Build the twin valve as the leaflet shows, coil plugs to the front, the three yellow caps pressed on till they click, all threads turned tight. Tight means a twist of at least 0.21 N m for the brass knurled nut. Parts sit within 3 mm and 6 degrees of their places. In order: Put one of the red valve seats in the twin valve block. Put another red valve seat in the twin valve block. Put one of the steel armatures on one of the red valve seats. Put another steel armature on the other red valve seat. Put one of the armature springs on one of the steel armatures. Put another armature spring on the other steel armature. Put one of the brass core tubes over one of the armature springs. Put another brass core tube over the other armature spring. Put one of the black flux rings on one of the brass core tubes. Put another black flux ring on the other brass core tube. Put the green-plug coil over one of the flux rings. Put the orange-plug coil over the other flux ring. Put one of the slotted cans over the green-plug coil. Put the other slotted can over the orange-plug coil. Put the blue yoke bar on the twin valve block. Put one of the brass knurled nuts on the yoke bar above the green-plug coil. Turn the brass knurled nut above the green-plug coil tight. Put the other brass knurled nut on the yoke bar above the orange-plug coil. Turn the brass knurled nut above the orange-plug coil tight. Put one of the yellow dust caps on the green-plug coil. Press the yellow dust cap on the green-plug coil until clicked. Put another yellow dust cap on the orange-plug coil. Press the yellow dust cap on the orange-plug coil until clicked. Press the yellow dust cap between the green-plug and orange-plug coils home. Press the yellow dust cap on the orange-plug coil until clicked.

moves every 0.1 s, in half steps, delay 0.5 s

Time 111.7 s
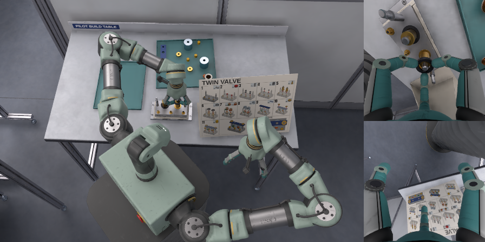C563 R554788356500600500436500577142t500418647i571541647m429541647e594743300 L488838446500600500504500600031t500525633i520489633m480489633e422761464

L499528496
hold
L499504498
L499500498
hold
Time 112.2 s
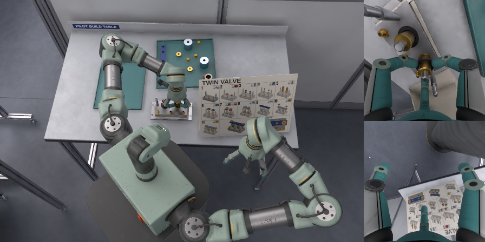C563 R554788356500600500436500577142t500418647i571541647m429541647e594743300 L487846446500600500504500600031t500525633i520489633m480490633e423765464

hold
hold
hold
L499498498
Li492506494m508505495
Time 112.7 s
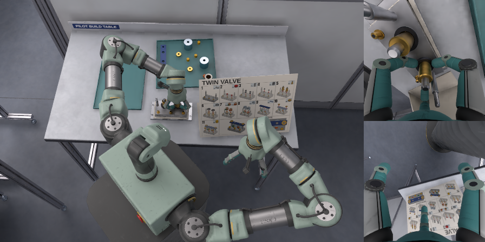C563 R554788356500600500436500577142t500418647i571541647m429541647e594743300 L487848446500600500504500600031t500525633i520489633m480490633e423766464

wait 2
L499498498t500496498i496503497m504503498
Lt500500501i499500500m500501500
Lt500502500i501499500m499499500
Lt500503500i503498500m497498500
Lt500505500i504498500m496498500
L499498498i505497500m495497500
Lt500502500i503498500
Lm498498500
hold
